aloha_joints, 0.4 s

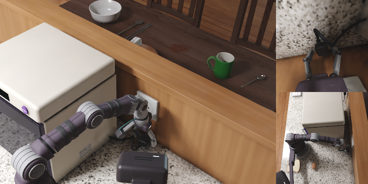R joints 7 71 1 47 -2 50 -9, 405 -40 41, 22 1 -97, -7 100 0, 56. Camera -343 -602 1036, 59 48 -65, 64 -77 3
[0.129, 1.237, 0.017, 0.819, -0.038, 0.864, -0.163, 0.61]

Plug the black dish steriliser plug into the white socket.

[0.129, 1.241, 0.017, 0.818, -0.038, 0.861, -0.163, 0.17]
